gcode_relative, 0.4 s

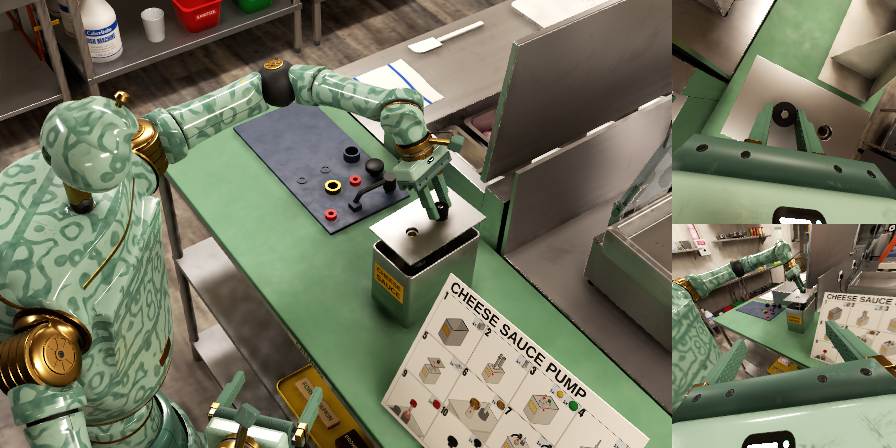R 437 -249 351, 17 97 -19, 98 -16 11, 110. L 638 281 228, 40 -23 -89, -50 -87 0, 31. Base. Camera 641 -960 1450, -11 69 -72, 99 15 -1

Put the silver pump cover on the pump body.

T2 G91 G1 X0.5 Y0.1 Z-9.0 A0.0 B0.0 C0.0 S20.6
